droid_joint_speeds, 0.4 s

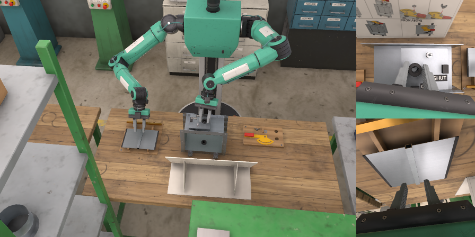R joints 39 53 -40 104 -134 77 -144, 657 -363 91, 50 0 -86, 1 100 0, 36. L joints 111 15 -116 94 -95 60 72, 664 -3 217, 42 -7 -90, -17 -98 0, 29. Torso joints 684. Base. Camera 1870 54 1579, -66 -11 -75, -12 99 -4

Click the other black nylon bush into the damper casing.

[0.01, -0.01, 0.00, -0.02, 0.00, 0.00, -0.01, 0.67, -0.05, -0.01, -0.02, -0.02, -0.04, -0.03, 0.01, 0.83, -0.001, 0.000, 0.000, 0.000]
